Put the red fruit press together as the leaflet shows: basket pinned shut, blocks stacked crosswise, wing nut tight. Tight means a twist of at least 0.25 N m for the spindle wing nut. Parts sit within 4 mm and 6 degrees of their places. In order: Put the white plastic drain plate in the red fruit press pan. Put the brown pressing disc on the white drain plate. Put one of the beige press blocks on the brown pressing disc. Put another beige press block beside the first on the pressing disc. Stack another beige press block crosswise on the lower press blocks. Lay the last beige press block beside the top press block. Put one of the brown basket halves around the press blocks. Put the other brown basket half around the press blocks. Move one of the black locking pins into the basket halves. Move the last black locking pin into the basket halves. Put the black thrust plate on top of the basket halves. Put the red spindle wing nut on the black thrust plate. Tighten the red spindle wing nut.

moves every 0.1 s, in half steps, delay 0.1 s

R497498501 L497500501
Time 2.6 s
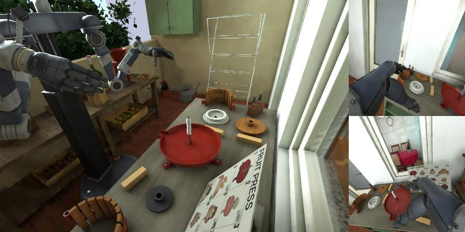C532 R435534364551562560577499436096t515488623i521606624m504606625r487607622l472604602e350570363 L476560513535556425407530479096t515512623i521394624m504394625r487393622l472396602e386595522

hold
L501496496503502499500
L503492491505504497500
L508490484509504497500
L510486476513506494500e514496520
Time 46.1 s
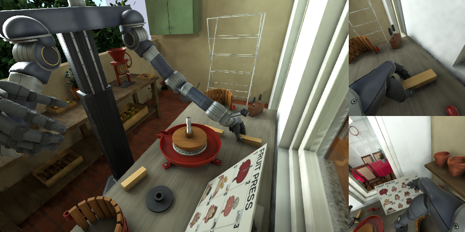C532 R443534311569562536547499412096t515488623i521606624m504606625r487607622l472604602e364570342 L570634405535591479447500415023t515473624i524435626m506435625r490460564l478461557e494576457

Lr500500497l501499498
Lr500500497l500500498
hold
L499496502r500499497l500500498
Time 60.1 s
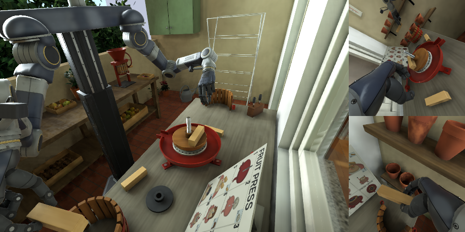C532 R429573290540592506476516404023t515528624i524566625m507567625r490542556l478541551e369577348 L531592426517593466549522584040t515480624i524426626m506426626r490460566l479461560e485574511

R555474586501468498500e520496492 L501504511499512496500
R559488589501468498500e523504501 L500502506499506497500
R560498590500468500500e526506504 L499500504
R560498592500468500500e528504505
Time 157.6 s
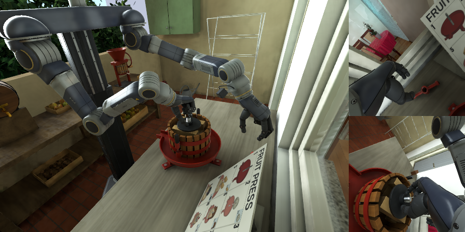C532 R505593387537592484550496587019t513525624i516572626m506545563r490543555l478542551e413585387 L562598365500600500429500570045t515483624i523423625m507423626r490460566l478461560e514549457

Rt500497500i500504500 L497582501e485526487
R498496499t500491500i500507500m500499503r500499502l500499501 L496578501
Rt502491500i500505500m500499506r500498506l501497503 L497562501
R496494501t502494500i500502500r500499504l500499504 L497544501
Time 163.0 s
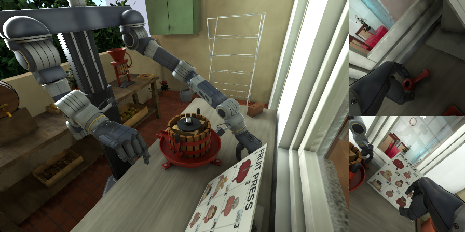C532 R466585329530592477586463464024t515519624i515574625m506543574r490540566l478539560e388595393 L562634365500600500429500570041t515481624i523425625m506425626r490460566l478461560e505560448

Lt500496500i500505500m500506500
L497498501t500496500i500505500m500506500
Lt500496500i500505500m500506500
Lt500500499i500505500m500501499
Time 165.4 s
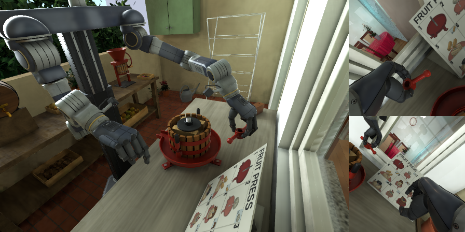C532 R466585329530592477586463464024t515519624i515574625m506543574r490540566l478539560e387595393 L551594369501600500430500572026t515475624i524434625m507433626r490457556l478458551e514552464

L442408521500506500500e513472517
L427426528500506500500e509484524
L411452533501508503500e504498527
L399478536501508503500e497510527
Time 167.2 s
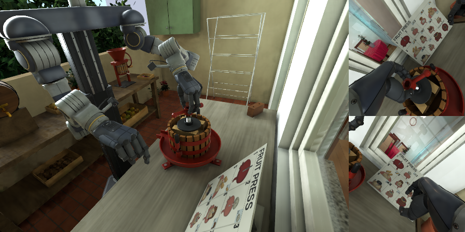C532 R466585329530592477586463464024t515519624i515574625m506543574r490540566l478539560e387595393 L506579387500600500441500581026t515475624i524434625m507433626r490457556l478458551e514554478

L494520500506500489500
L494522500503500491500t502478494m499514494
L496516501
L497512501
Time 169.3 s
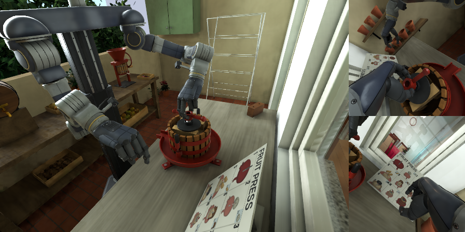C532 R466585329530592476586463464024t515519624i515574625m506543574r490540566l478539560e387595393 L505584387504600495569501572026t517475624i524434625m506434625r490457556l478458551e516549480

L497500501500528500500
L498500499502512501500
hold
hold
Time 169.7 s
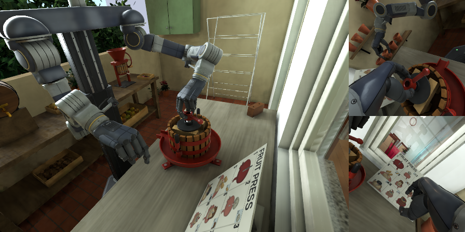C532 R466585329530592476586463464024t515519624i515574625m506543574r490540566l478539560e387595393 L505585387503600494581501559026t517475624i524434625m506434625r490457556l478458551e517547477

L498502499t499484496i499506498m500509496
Lt500495499i500502500m500503499
L498500499t500501500i500499500m500499500
Lt500502500i500498500m500498500
Lt500503500i500497500m500497500
Lt500504500i500495500m500495500
Lt499508500i500492500m500491500r500501502l500500503
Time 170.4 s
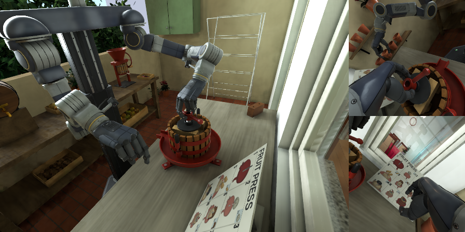C532 R466585329530592477586463464024t515519624i515574625m506543574r490540566l478539560e387595393 L505585387503600494581501559032t517478624i524432625m506432625r490457556l478458551e517547477

Lt499505500r500502506l501502505
Lt499502500i499496500r500501504l501503506
Lt499500500i499498500r500502506l501502504
Lr500501505l500500502
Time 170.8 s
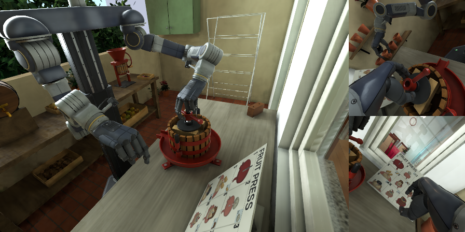C532 R466585329530592476586463464024t515519624i515574625m506543574r490540566l478539560e387595393 L505585387503600494581501559046t516484624i524424625m506423625r490459561l478460556e517547477

Lr500502503l500500502
L497498501r500500502
hold
L497496501l501500501
hold
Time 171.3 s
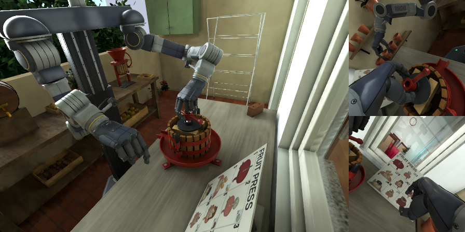C532 R466585329530592476586463464024t515519624i515574625m506543574r490540566l478539560e387595393 L505585387503600494581501559046t515484624i523423625m506423625r490460566l478461559e517547477

L497492501
L497478501500498500500
L495466503499494502500
L489472503499482508500
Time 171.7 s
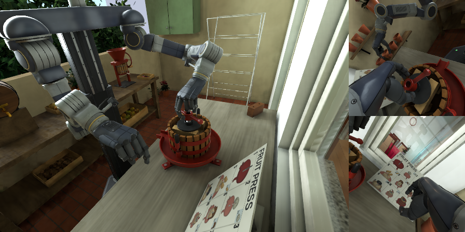C532 R466585329530592477586463464024t515519624i515574625m506543574r490540566l478539560e387595393 L505582387503600494581501559046t515484624i523423625m506423625r490460566l479461560e517546477

L484482505501472515500
L482490504501468517500e494512525
L482496504501466517500e492514529
L482498504501466517500e489518528
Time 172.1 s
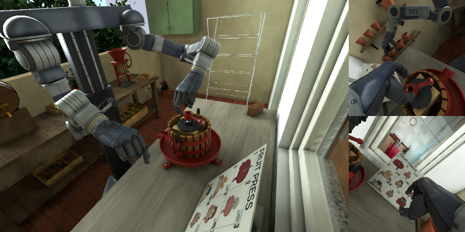C532 R466585329530592477586463464024t515519624i515574625m506543574r490540566l478539560e387595393 L502578387495600495568508573046t515484624i523423625m506423625r490460566l479461560e517548481

L482496504501468517500e487520527
L482496504501468517500e487518527
L482498504501468517500e487518527
L484498505499474515500
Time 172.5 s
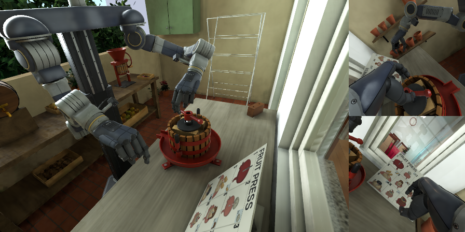C532 R466585329530592477586463464024t515519624i515574625m506543574r490540566l478539560e387594393 L498578388483598493546515587046t515484624i523423625m506423625r490460566l479461560e514552487

L486498504501480511500
L491498503502486507500
L493498502501492504500
hold
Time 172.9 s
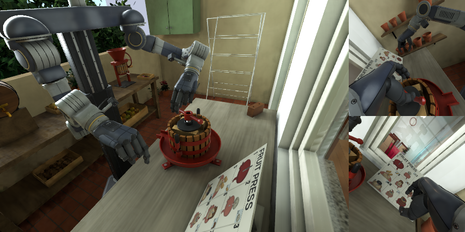C532 R466585329530592476586463464024t515519624i515574625m506543574r490540566l478539560e387595393 L496577389476597490530517594046t515484624i523423625m506423625r490460566l479461560e512554491

hold
hold
Lt506497501i501495501m500499500
Lt532481497i502478498m500486502r500501508l500500501
Lt550459484i503455489m500460500r498488538l499499519
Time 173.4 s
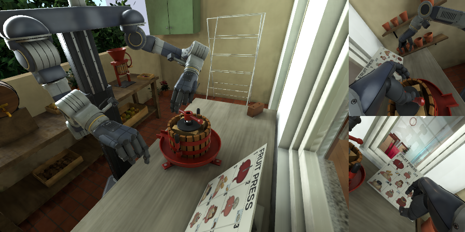C532 R466585329530592476586463464024t515519624i515574625m506543574r490540566l478539560e387595393 L495577389475596490529518594047t520482625i524419626m506422626r490460566l479461560e512555492

Lt545440466i502449479m499441488r494443553l491476541
Lt515435456i501462478m498445477r493401524l481433534
Lt488449463i500482486m498466478r495411492l480421504
Lt486475482i500491492m499490492r499462485l489447487
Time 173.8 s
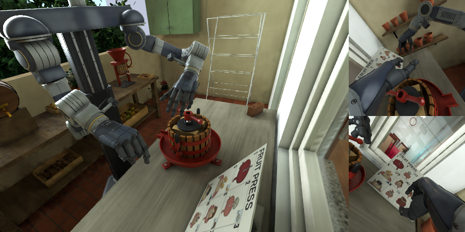C532 R466585329530592476586463464024t515519624i515574625m506543574r490540566l478539560e387595393 L495577389475596490529518594038t572413585i526364604m505356611r483383617l465416605e512555492

Lt491493496i498500500m500502502r500492493l498479486
Lt498509507i493524518m499524515r501511508l500497497
Lt493523513i490557528m499574513r502549515l503523513
Lt482536511i493580520m501596477r506588491l512564509
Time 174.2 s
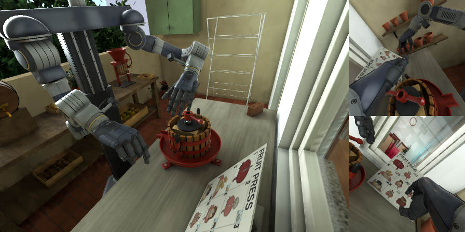C532 R466585329530592476586463464024t515519624i515574625m506543574r490540566l478539560e387595393 L495577389475596490529518594017t557403580i521374613m504368618r483370610l459382589e512555492

Lt470543500i498566505m502571455r506580459l517575479
Lt473534493m502529461r502542449l513552461
Lt483521494i501511497m501505485l508517467
Lt493508496i500501500m501502493r501501492l503502487
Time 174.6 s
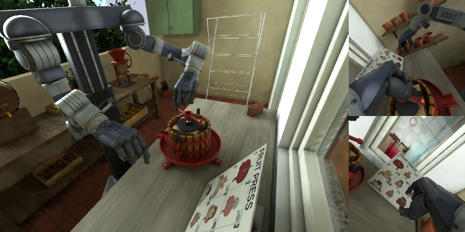C532 R466585329530592476586463464024t515519624i515574625m506543574r490540566l478539560e387595393 L495577389475596490529518594000t530449585i517454624m506456581r489460573l476461570e512555492

Lt492504496m500500494r500500496l501500494
L498506499500498500500t495501497m500500496l500499496
L498516499
L500524500t499501499
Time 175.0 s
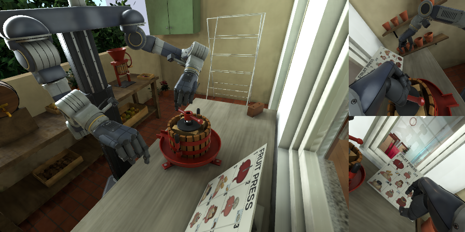C532 R466585329530592476586463464024t515519624i515574625m506543574r490540566l478539560e387595393 L495578389475596489528518594000t522455581i517452625m506456574r490460566l478461560e511555492

L500530500
L500530506
L501522515
L510510527e493502521
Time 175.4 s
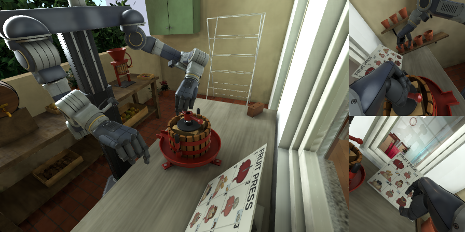C532 R466585329530592477586463464024t515519624i515574625m506543574r490540566l478539560e387595393 L496585389475596489528518594000t521456580i517452625m506456574r490460566l477461560e509559493

L520502536e493496527
L541500535
L563500527
L575500504i500502499
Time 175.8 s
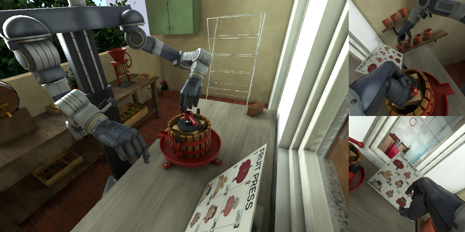C532 R466585329530592476586463464024t515519624i515574625m506543574r490540566l478539560e387595393 L505585397475596489528518594000t521456580i517451625m506456574r490460566l477461560e507559498

L572500476
L553500448i500502499e532474441
L528500429i500498501
L496498425
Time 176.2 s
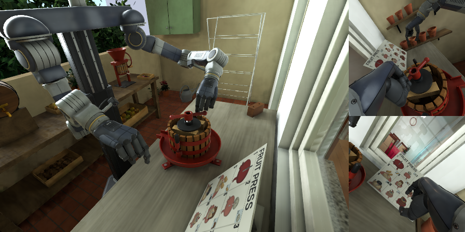C532 R467585329530592476586463464024t515519624i515574625m506543574r490540566l478539560e387594393 L517586387475596490528518594000t521456580i518454624m506456574r490460566l477461560e513554487

L462498430i500498501
L438498452e506498470
L423500478
L422498512i499499500
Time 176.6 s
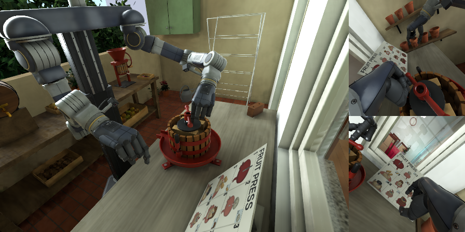C532 R466585329530592477586463464024t515519624i515574625m506543574r490540566l478539560e387595393 L508586377475596490528517594000t521456580i518453624m506456574r490460566l477461560e514554480

L431500542
L456500563i499499500
L483500576i499498501e478510566
L515500575
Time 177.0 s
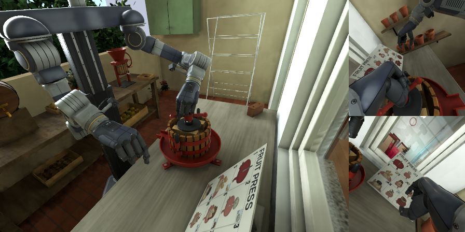C532 R466585329530592477586463464024t515519624i515574625m506543574r490540566l478539560e388595393 L496586388476596489528518594000t521456580i517453624m506456574r490460566l477461560e510558493

L544500563502500501500i499498501
L564500536
L576500507i500503499
L572500476e528476461
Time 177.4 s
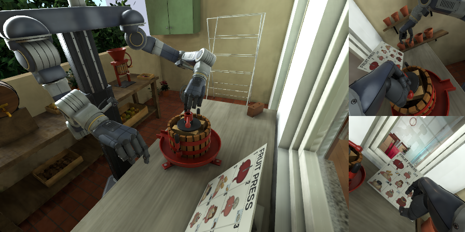C532 R466585329530592476586463464024t515519624i515574625m506543574r490540566l478539560e388595393 L507586397475596489528518594000t521456580i517451625m506456574r490460566l477461560e507558498

L557500450e532474441
L527500431e527480433
L495498422e520486433
L464498431e512494447
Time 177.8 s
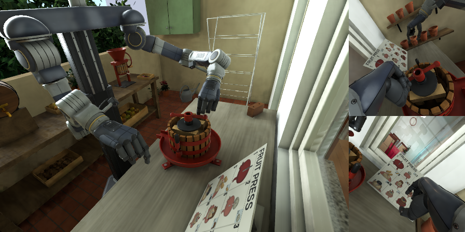C532 R467585329530592476586463464024t515519624i515574625m506543574r490540566l478539560e388595393 L517587385475596490528517594000t521456580i518455624m506456574r490460566l477461560e513554487

L439498448e503502467
L425500479i499497501e496508494
L420500511e491514520
L432500540i499496501e485516544
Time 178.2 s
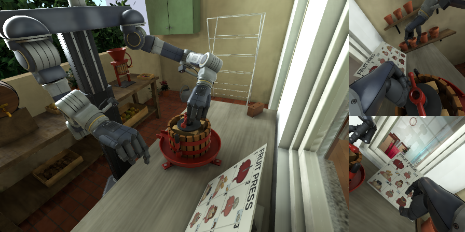C532 R466585329530592477586463464024t515519624i515574625m506543574r490540566l478539560e387595393 L504587377475596490528517595000t521456580i517453624m506456574r490460566l477461560e514554480

L454500562e480518561
L483500575e476516566
L512500576e476510564
L542500563e483502545
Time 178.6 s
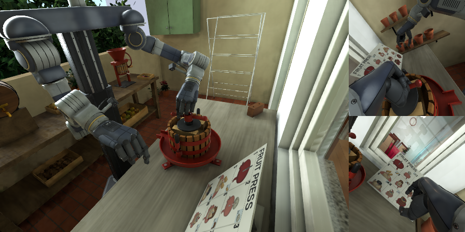C532 R466585329530592477586463464024t515519624i515574625m506543574r490540566l478539560e387595393 L498587392476596489527518595000t521456580i517452625m506456574r490460566l477461560e509558496

L564500541i499497501e496494520
L573500508e513486487
L573500476i499498500e526482460
L555500449i500501500e531480441
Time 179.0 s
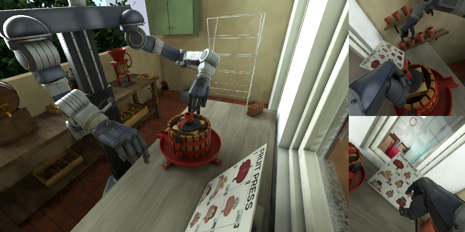C532 R466585329530592476586463464024t515519624i515574625m506543574r490540566l478539560e387594393 L511587396475596489528518594000t521456580i517450625m506456574r490460566l477461560e509556498

L530500430
L496500425i499497501
L465498429i500499500
L441498451e504498470
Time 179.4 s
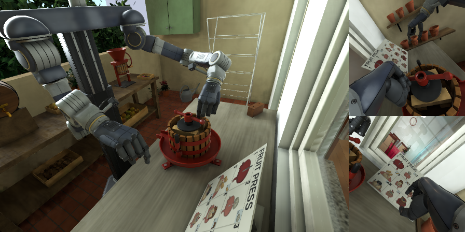C532 R467585329530592476586463464024t515519624i515574625m506543574r490540566l478539560e388595393 L515588381475596490528517595000t521456580i517451625m506456574r490460566l477461560e514553484

L424498476i499498501
L423498510i499496502
L430500540
L454500562i500501500e482514561
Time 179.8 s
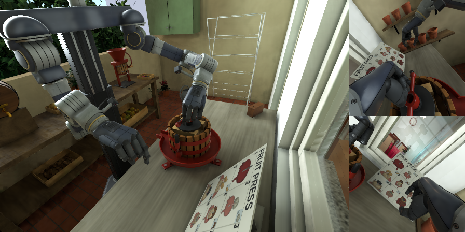C532 R466585329530592477586463464024t515519624i515574625m506543574r490540566l478539560e387595393 L500587379476596490528517595000t521456580i516448626m506456574r490460566l477461560e514554482

L479500575i500504499e479510569
L513500574i501504499e479508563
L542500563e482504547
L563500538i501505498e496494520
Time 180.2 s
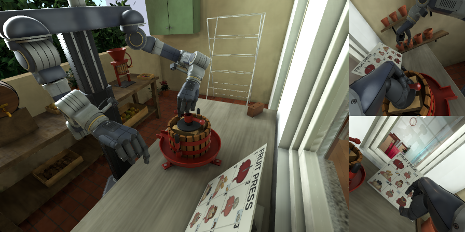C532 R466585329530592477586463464024t515519624i515574625m506543574r490540566l478539560e388595393 L500588395475596489527518595000t521456580i517451625m506456574r490460566l477461560e508557499

L575500510e512486489
L570500479e523484461
L557500450e529482440
L529500432e527482431
